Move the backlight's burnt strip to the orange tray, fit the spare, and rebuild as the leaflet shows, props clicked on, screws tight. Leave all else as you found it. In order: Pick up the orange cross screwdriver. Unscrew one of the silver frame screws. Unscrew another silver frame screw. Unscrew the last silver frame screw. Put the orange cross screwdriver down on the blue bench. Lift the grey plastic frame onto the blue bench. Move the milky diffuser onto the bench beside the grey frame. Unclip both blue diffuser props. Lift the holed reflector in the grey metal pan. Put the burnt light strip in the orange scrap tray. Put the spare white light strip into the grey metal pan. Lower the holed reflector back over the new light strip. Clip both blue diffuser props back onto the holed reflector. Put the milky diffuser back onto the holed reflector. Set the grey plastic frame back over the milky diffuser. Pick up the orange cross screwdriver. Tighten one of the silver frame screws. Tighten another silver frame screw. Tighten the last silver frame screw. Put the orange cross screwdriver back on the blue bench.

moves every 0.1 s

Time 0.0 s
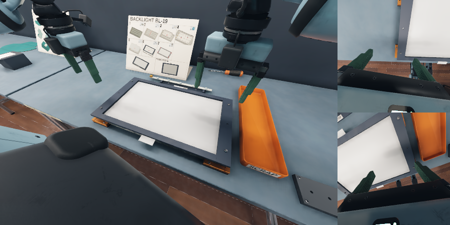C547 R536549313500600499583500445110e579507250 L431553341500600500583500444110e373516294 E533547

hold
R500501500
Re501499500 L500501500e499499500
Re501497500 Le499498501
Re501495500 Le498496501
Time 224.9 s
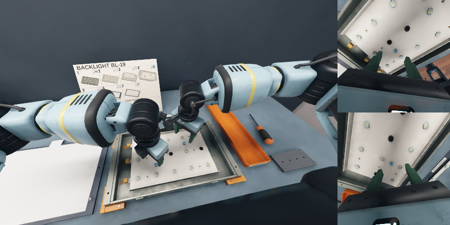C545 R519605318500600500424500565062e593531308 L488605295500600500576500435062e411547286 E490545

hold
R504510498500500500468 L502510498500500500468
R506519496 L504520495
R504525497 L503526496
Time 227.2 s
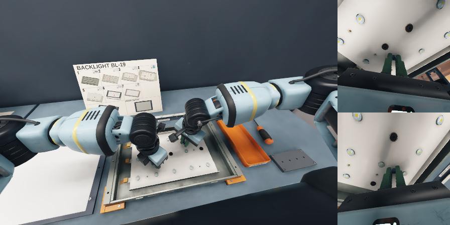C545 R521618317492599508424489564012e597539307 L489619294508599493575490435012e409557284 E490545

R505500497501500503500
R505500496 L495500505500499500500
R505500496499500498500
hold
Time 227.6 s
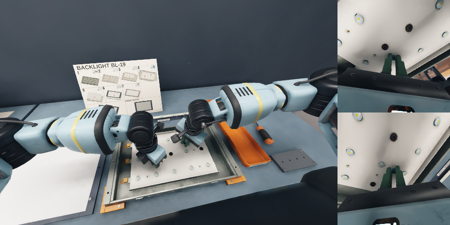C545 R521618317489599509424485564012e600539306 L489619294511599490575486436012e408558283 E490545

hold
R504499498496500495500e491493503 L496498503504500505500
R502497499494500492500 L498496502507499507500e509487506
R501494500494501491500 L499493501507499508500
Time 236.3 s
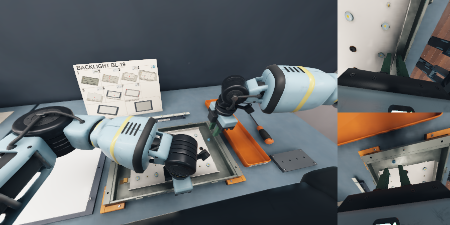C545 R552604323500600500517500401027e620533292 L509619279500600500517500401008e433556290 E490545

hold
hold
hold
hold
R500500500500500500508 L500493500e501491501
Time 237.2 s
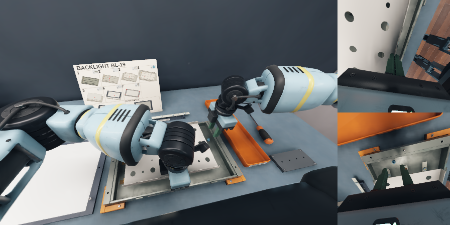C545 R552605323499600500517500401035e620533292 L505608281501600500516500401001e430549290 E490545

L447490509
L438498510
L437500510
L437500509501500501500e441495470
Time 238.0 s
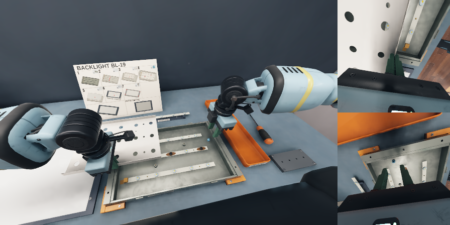C545 R551605323500600500517500401035e620533292 L451607289501600500516500401001e380547265 E490545

R473500491 L437499506
R458501485 L437500506e468496451
R447502481 L437500506e474495453
R441502479500501500500 L439500505
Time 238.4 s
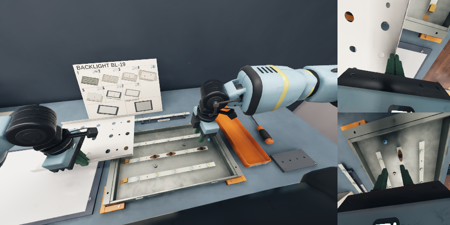C545 R531605316500600500517500401035e608531301 L423606291501600500516500401001e366545243 E490545

R439501479e444495525 L443499504
R442501479e443495520 L456500502
R446501480e446498515 L470500500
R458502485 L485500499
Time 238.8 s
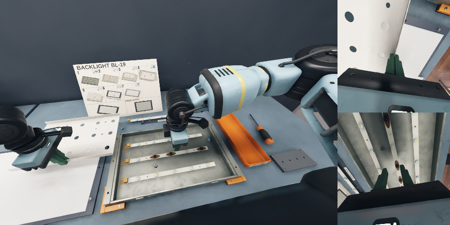C545 R507605307501600500516500401035e583530310 L406607291500600500517500401001e361545230 E490545

R472501490
R486500495
hold
hold
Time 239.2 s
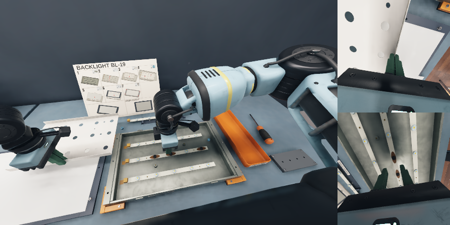C545 R501605306500600500516500401035e575530311 L406606291500600500517500401001e361545229 E490545

hold
hold
R502511498500499500497
R504523497
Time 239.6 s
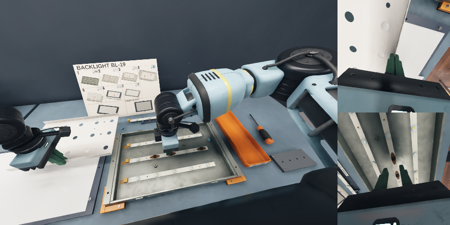C545 R502609305500600500517500401032e576531312 L406606291500600500517500401001e361545229 E490545

R503529499
R501529500
R500524500
R500517500e496506501
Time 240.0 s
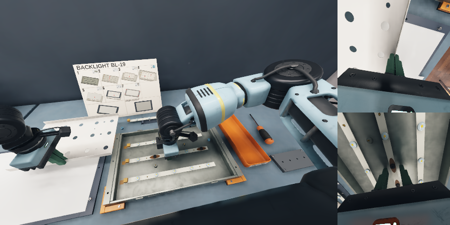C545 R503619305500600500517500401032e575538312 L406606291500600500517500401001e361545229 E490545

R500508500e497501500
R500502500
hold
hold
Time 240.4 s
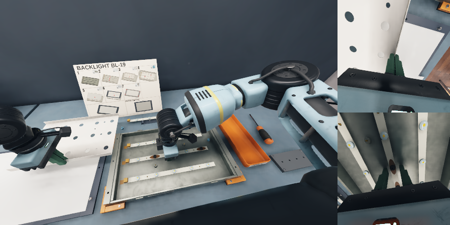C545 R503622305500600500517500401032e574539313 L406607291500600500517500401001e361545229 E490545

R500500500500500500469
hold
hold
hold
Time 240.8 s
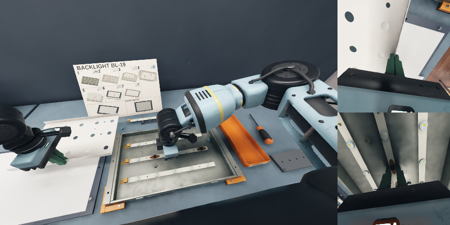C545 R503622305500600500517500401015e574539313 L406607291500600500517500401001e361545229 E490545

hold
hold
R501494500
R501487500
R500477500
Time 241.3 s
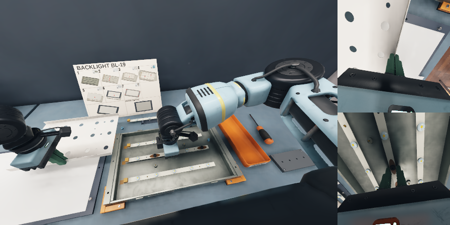C545 R503618305500600500517500401015e575537312 L406607291500600500517500401001e361545229 E490545

R503470501500502500500
R518471509500510500500
R535478518500519500500
R547489525499525500500e546491487
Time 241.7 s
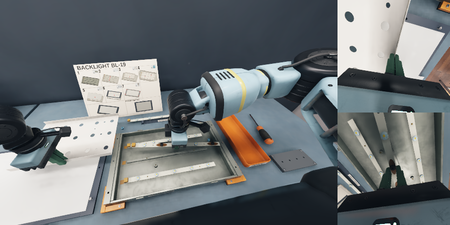C545 R513607310500600501497501400015e585531310 L406607292500600500517500401001e361545229 E490545

R552498528500528500500
R553502528500529500500
R554503527500529499500
R554501528500529499500
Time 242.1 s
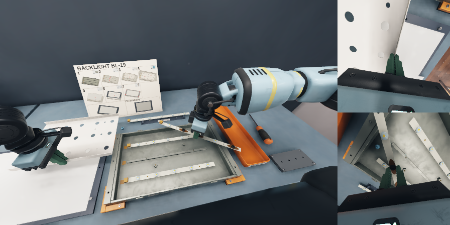C545 R536608322500600500455500411015e605532302 L406607292500600500517500401001e361545229 E490545

R554501529500529500500
R554502529500529500500e531503479
R554503528500529500500e526501480
R553502528501529500500
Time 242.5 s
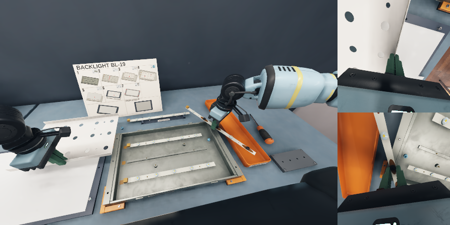C545 R560608334500600500421500439015e620533293 L406606291500600500517500401001e361545229 E490545

R553500528501529500500
R551502526500527499500
R547502524500525499500
R536502519500519500500
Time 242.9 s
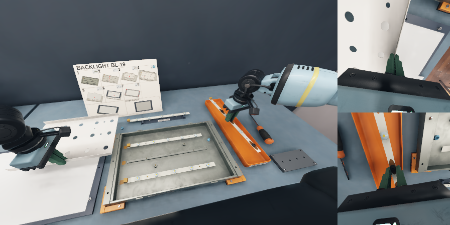C545 R579609344500600500404500470015e627536286 L406606291500600500517500401001e361545229 E490545

R524501513500513500500
R512500506501507500500
hold
hold
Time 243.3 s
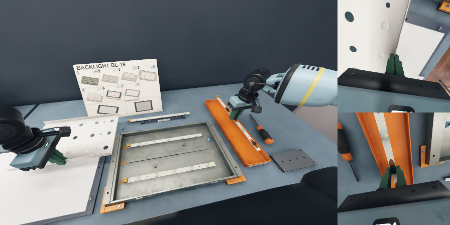C545 R586609347500600501402500483015e628537285 L406606291500600500517500401001e361545229 E490545

hold
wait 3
R499500501
hold
hold
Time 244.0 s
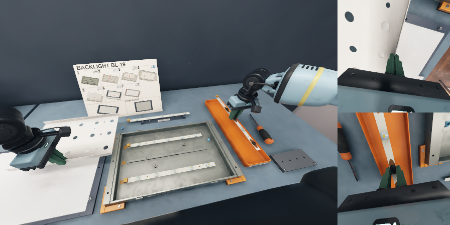C545 R585609348500600501402500482015e628537285 L406606291500600500517500401001e361545229 E490545

hold
R500511495500501500500
R500523492500502500500e500505501
R500527494e498505503
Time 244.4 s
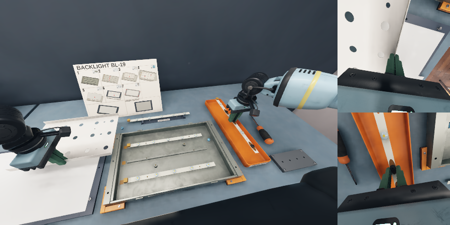C545 R585614346500600500401500484015e628538285 L406606291500600500517500401001e361545229 E490545

R499523499
R500518500500500500500
R500513499
R500506500
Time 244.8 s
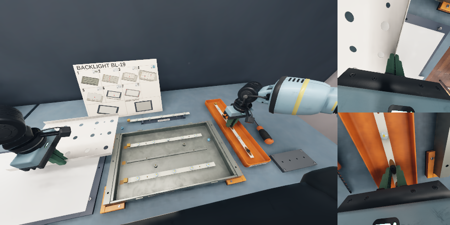C545 R585622345500600500401500484015e627541286 L406607291500600500517500401001e361545229 E490545

hold
R500500500
hold
R500500500500500500519
hold
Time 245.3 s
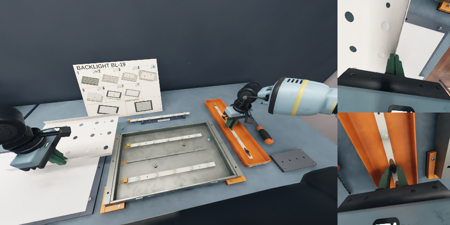C545 R585623345500600500401500484026e627541287 L406607291500600500517500401001e361545229 E490545

hold
hold
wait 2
R500498500
R500486500
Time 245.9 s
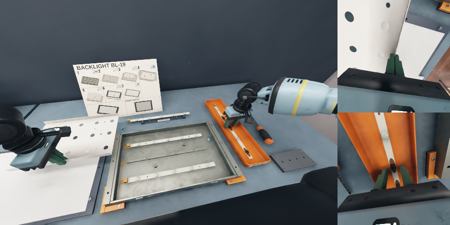C545 R585623345500600500401500484034e627541286 L406607291500600500517500401001e361545229 E490545

R498471500
R489461501500495500500
R476460503500488500500
R456475507500480499500e477487521
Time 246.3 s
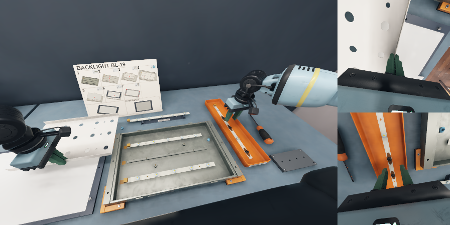C545 R580608346500600501403500476034e626536287 L406607291500600500517500401001e361545229 E490545

R441492510499473499500e463490532
R435501511499469500500e457495534
R434501511500469500500e455499531
R434501510500469500500e450499529 L500499500
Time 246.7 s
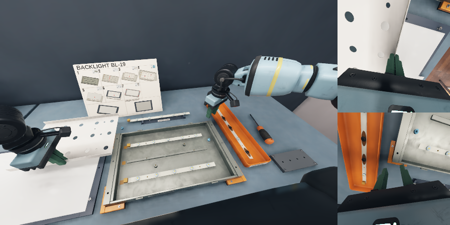C545 R553606351501600500422500437034e609533300 L406607291500600500517500401001e361545229 E490545

R434500510500469500500
R434501510500469500500
R435502510500470500500
R435501510501470501500
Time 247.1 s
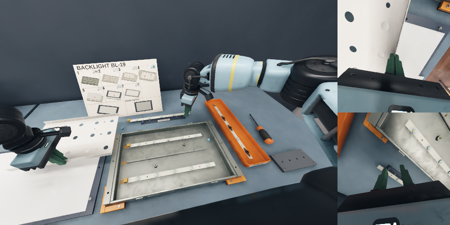C545 R528606355501600500454500411034e584535311 L406607291500600500517500401001e361545229 E490545

R435500510501469501500
R437500510500470500500 L500500500
R442501510500473500500
R455501508501479500500
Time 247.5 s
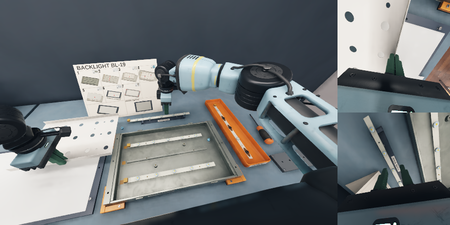C545 R497607360500600499503499400034e556540313 L406607291500600500517500401001e361545229 E490545

R470501506501485500500
R485499504501492500500
R496500501
hold
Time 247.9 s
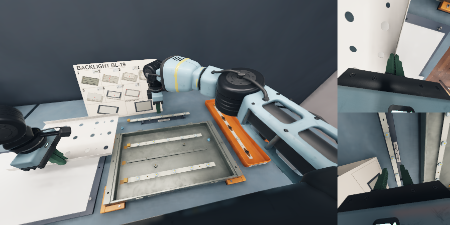C545 R489607361501600500517500402034e545542311 L406607292500600500517500401001e361545229 E490545

hold
hold
hold
R502511500500500500497
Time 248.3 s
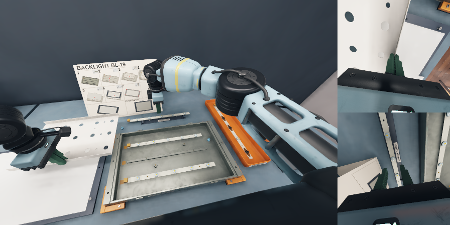C545 R489607362501600500517500401034e546542311 L406607292500600500517500401001e361545229 E490545

R504522501500500501497
R503529501
R501527500
R499523500
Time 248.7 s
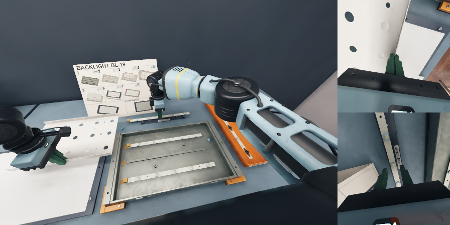C545 R490619362500600500517500401033e546548311 L406607291500600500517500401001e361545229 E490545

R500516500
R500508500
hold
hold
R500500500
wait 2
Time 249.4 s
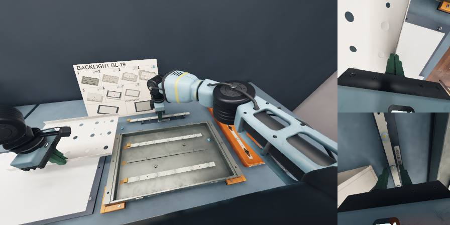C545 R490622362500600500517500401031e545551311 L406607292500600500517500401001e361545229 E490545

R500500500500500500469
hold
hold
hold
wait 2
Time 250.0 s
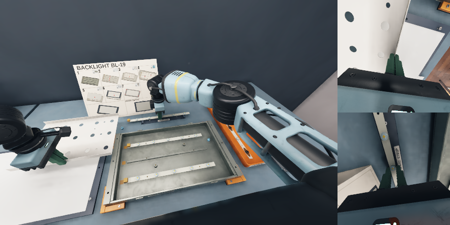C545 R490622362500600500517500401015e545551311 L406607292500600500517500401001e361545229 E490545

R500491500
R501481499
R501469495
R502463489
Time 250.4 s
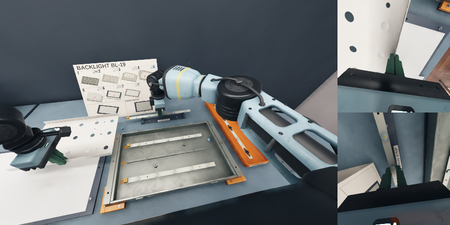C545 R490614361500600500517500401015e548546311 L406607291500600500517500401001e361545229 E490545

R506473476e526474504
R509489463
R510497454
R512499448
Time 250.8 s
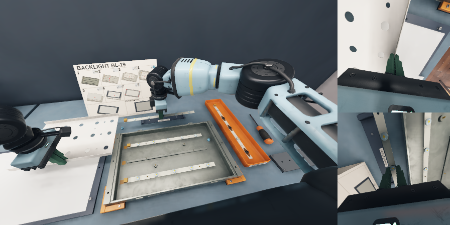C545 R493607347500600501517501401015e561537313 L406607292500600500517500401001e361545229 E490545

R513500443
R513500441
R513501441e521488497
R513502441
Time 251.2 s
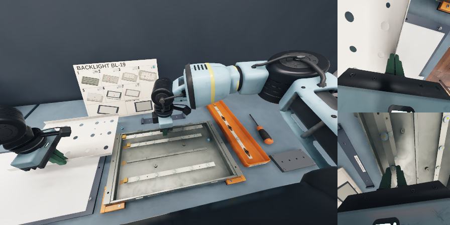C545 R499607322500600501517501401015e573532312 L406607292500600500517500401001e361545229 E490545

R511506448
R508516465
R504524481
R501525492
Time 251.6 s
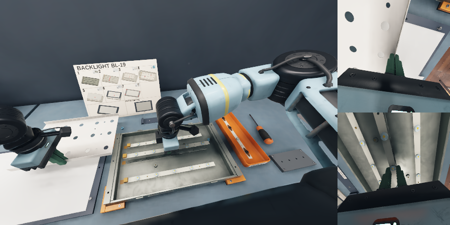C545 R502613306500600500517500401015e575534312 L406607292500600500517500401001e361545229 E490545

R500519498
R500510500
hold
hold
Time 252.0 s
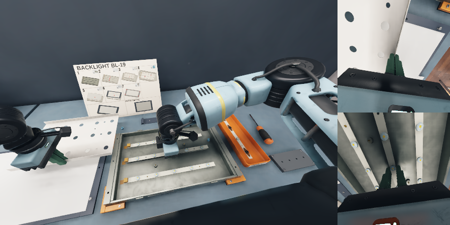C545 R503618305500600500517500401015e574537313 L406607292500600500517500401001e361545229 E490545

hold
hold
R500502501
R500504501
R500504501
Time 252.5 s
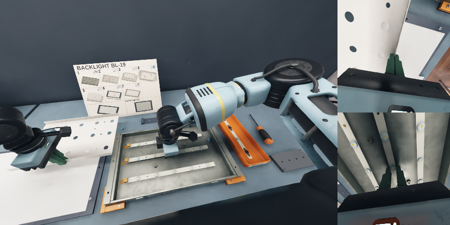C545 R503619305500600500517500401015e574538313 L406607292500600500517500401001e361545229 E490545

R500504500
R501504500
R501504500
R500503500
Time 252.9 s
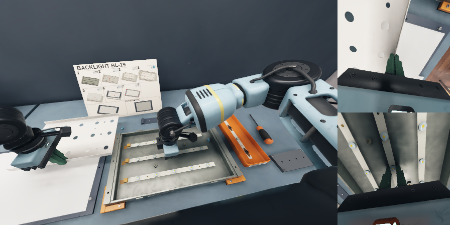C545 R503621305500600500517500401015e574539313 L406607292500600500517500401001e361545229 E490545

R499503500
R500502500
R500501500
hold
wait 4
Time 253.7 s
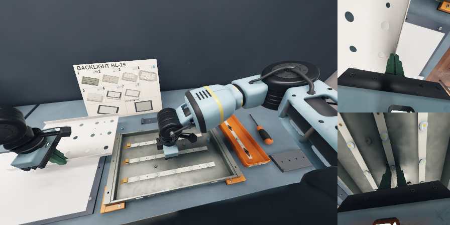C545 R503622305500600500517500401015e574539313 L406607292500600500517500401001e361545229 E490545

R500500500500500500515
hold
hold
hold
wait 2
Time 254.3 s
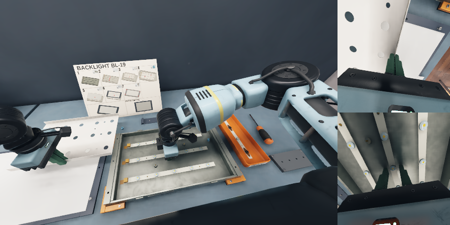C545 R503622305500600500517500401030e574539313 L406607292500600500517500401001e361545229 E490545

R500493500
R500480500e503486499
R506467502e508476496 L507499499
R515459505e520474493 L519499498
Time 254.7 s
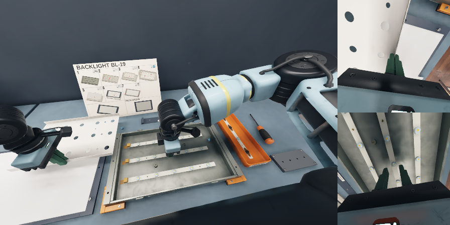C545 R505611306500600500517500401030e576534312 L408606291500600501517501401001e361545230 E490545

R530465512e535481490 L534499498
R548485518 L547502497
R558497522 L555500497
R561500523 L559499497
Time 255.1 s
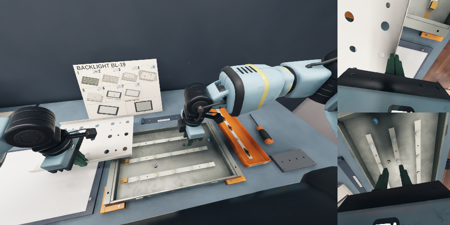C545 R525605313499600500517500401030e596530306 L429607290500600500517501401001e365546242 E490545

R560500523e551504475 L561500496
R557500522501500499500e545503474 L561500495e531500549
R548500518e535504477 L560500495e536499548
R536500513 L560500495e541500546
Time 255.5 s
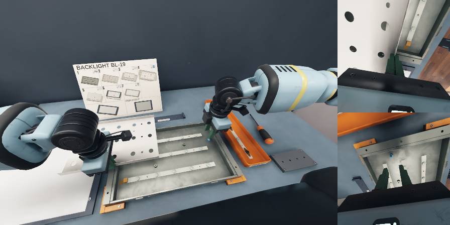C545 R548604322500600500517500401030e616531295 L455606288500600500517500401001e379546263 E490545

R521500508 L560500494e546502543
R509500503 L559500493e550502539
L559500493500500499500e554502535
L560500493e556502530
